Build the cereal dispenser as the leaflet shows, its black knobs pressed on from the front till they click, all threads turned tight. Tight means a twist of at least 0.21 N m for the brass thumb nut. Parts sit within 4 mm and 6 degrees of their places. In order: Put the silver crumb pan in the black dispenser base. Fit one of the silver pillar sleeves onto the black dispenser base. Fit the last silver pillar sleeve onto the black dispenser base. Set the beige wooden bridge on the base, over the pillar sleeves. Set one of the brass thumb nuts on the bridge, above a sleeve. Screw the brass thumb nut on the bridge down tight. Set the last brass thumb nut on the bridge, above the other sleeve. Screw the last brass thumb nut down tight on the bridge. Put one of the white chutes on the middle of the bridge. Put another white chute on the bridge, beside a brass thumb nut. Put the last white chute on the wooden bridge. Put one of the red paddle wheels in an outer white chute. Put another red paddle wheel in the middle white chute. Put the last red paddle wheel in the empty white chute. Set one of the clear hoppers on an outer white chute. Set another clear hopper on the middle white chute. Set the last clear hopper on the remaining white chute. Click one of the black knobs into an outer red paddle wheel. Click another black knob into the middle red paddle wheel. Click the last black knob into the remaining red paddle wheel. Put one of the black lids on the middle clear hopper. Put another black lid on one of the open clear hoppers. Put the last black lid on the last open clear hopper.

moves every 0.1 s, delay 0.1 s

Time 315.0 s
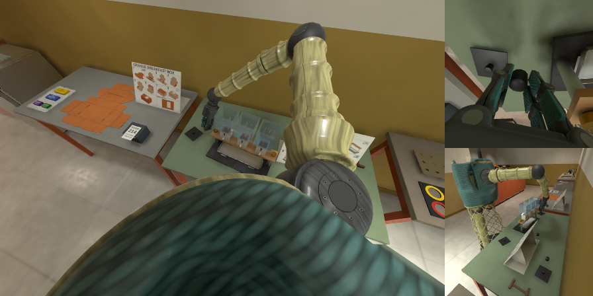C557 R471694416472594482558502419030e571561392 E466557

R467494458e474487503
R467498459
R467499459
R468500459
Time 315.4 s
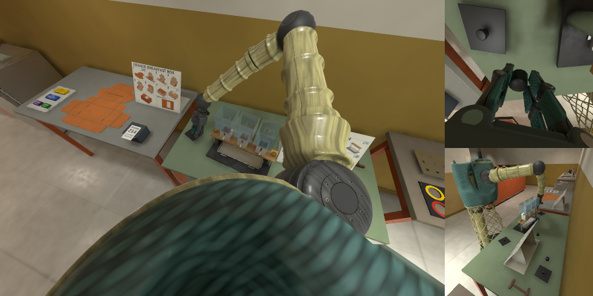C557 R456691398472594481559501419030e559554394 E466557

R467500458e458487500
R467499459e457489499
R467499459
R468499460
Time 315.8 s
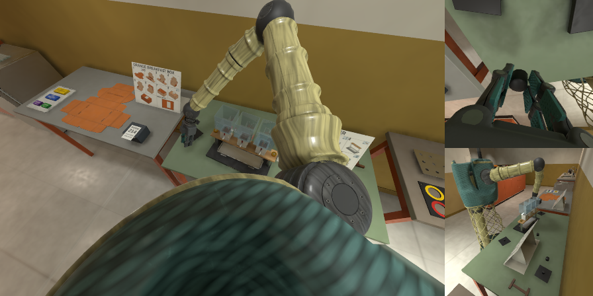C557 R442691380472594481559501419030e540548394 E466557

R471500463
R477500470
R487499483e479495495
hold
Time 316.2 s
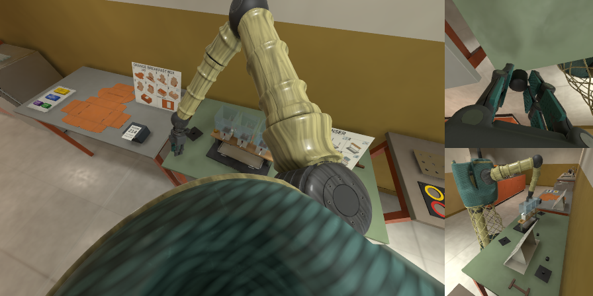C557 R430691365472594481559501419030e519541390 E466557

hold
R500500501
hold
B494500499
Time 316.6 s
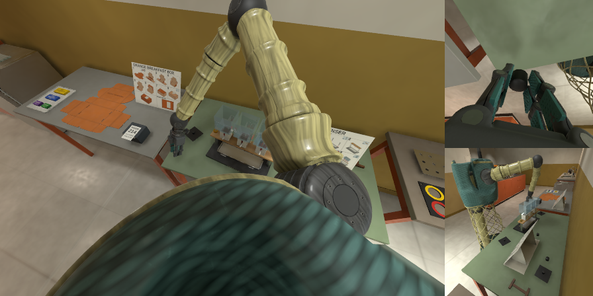C557 R429691365472594481559501419030e518542390 E466557

B484500497
B473500495
B463500494
B454500493
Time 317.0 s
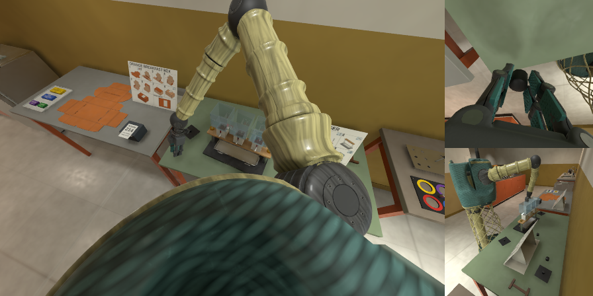C557 R430692364472594480559501419030e516542391 E466557

B446500490
B440500488
B436501487
B435501486
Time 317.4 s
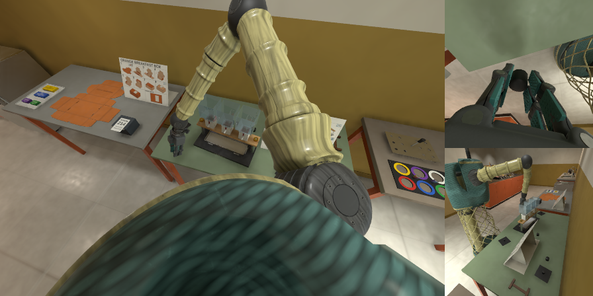C557 R430691365472594481559501419030e515542393 E466557

B435501487
B438500488
B442500488
B449500488
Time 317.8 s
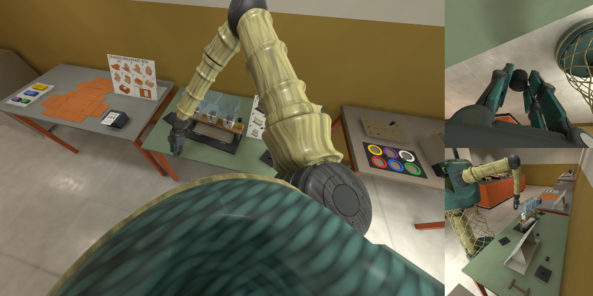C557 R429691365471594481559501419030e515542393 E466557

B457500490
B467500492
B478500494
B489500497
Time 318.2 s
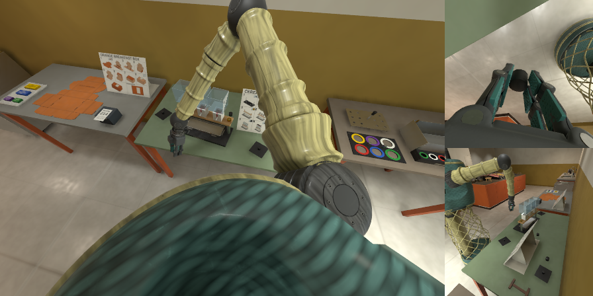C557 R429691365471594481559502419030e516541391 E466557

hold
hold
hold
hold
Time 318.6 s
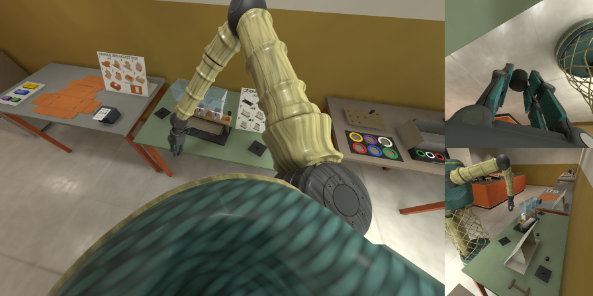C557 R430692365472594481559501419030e518541389 E466557

R511498506500498500500
R522497514500495500500
R533495522499489500500e553514510
R541494527499483500500e564520509
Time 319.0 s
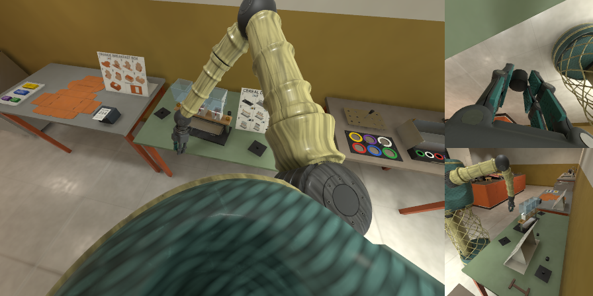C557 R436691369473594479563501423029e526543392 E466557

R545494530500478500500e568524506
R546495531502476499500
R538495527511480492500
R528497521522486486500e460451491
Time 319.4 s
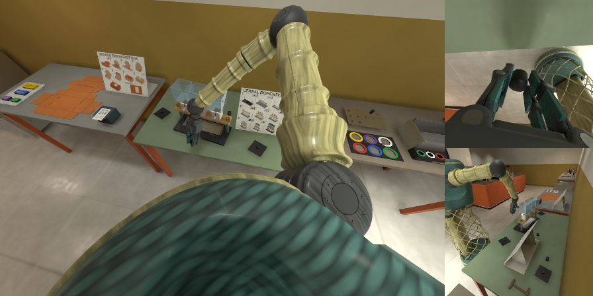C557 R456688382482595475584502446029e552551394 E466557

R519497516528490484500e432440485
R515496513529492484500e424447480
R514495513530494485500e425461478
R516496514531495486500e432478480
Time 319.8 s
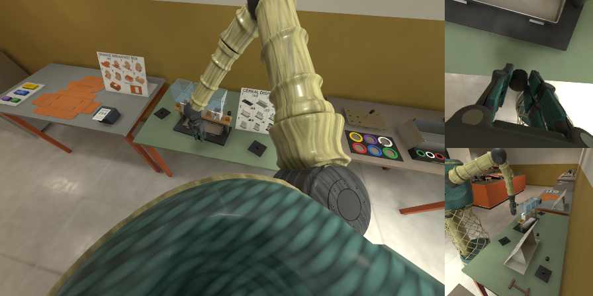C557 R465687390505599512592501460029e531530389 E466557

R518497516532496487500e437495484
R516497516533497487500e438508486
R513496515534498487500e434518485
R513495514535499488500e432528483
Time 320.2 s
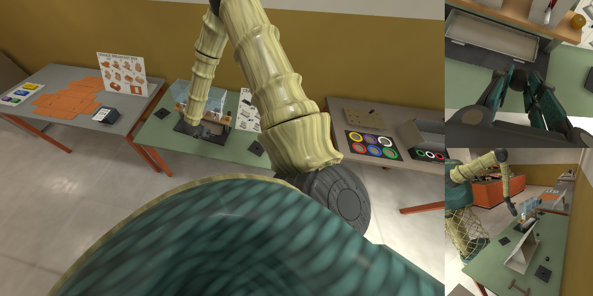C557 R472686396521580556594500465029e504527381 E466557

R513494515534500488500e435535482
R514495517531500489500e442540482
R513497515524500492500e458532486
R509498512514499496500e472519488
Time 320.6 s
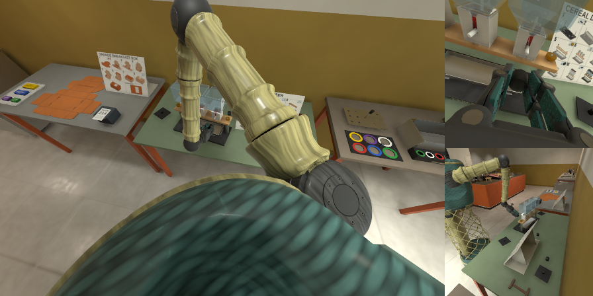C557 R479685403531543585594501465029e479540375 E466557

R504498508506499498500e483507491
R501498502502500499500
hold
hold
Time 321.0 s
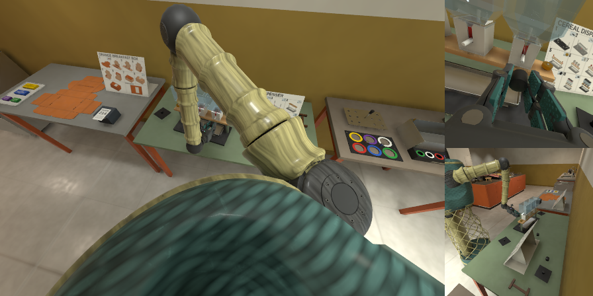C557 R481684406532534588594501466029e472545372 E466557

hold
hold
R500500500
R501501500
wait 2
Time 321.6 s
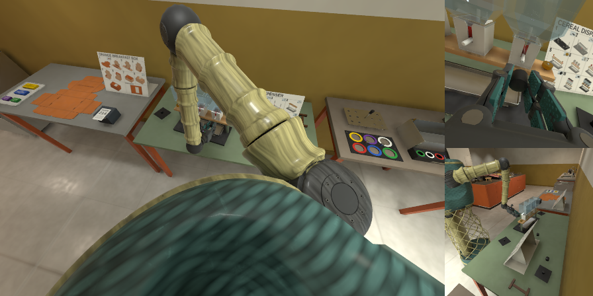C557 R481684406532534588594501466029e472545372 E466557

R500499500
R501495504
R503491508
R503492509
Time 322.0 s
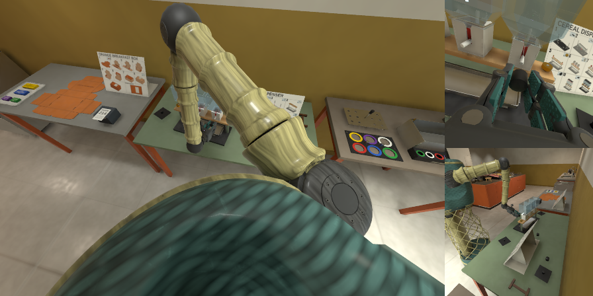C557 R482683408532534588594501466029e472545372 E466557

R502493507
R501495505
R501496503
hold
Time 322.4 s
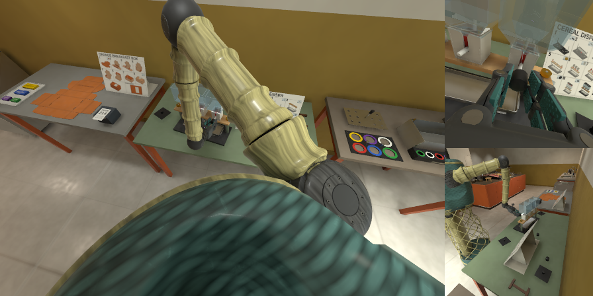C557 R483681411532534588594501466029e474541372 E466557

hold
R500500500
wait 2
R499500501
R499500502
R500500503
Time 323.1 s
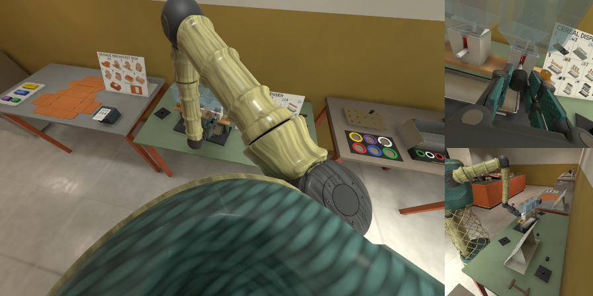C557 R483680411532534588594501466029e474541372 E466557

R501500504
R502500504
R501499503
R501499502
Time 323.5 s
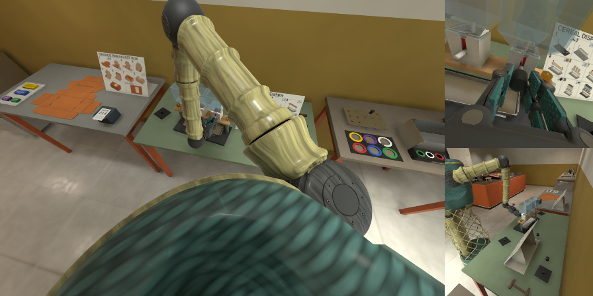C557 R483681413532534588594501466029e474541372 E466557

R501500502
R501500502
R501500502
R501499503e505500503
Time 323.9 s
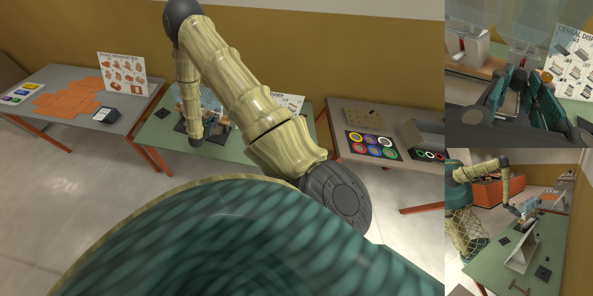C557 R483681414532534588594501466029e475541372 E466557

R501499504
R502500505
R502500505
R502499505
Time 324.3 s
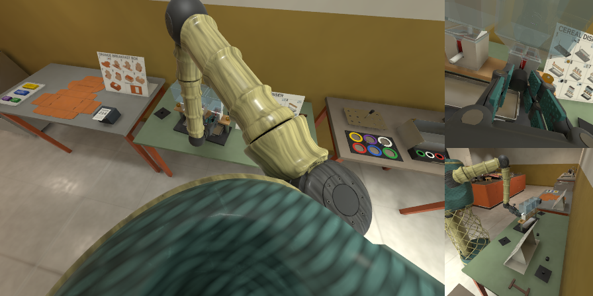C557 R484681416532534588594501466029e476541373 E466557

R502499505
R502500504
R501500503
hold
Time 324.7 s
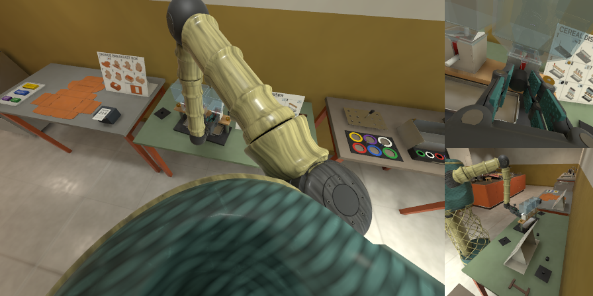C557 R485681418532534588594501466029e477540374 E466557

hold
R500500499
R499500497
R498500496
R498499496
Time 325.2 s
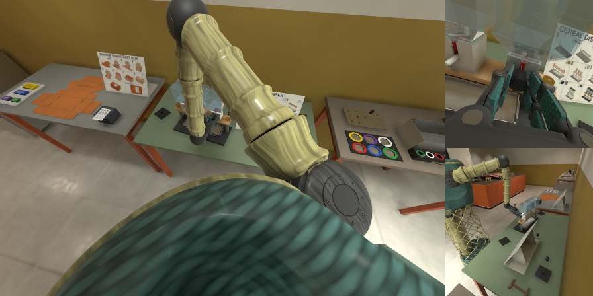C557 R485681417532534588594501466029e477541373 E466557

hold
hold
hold
R499500499500500500520
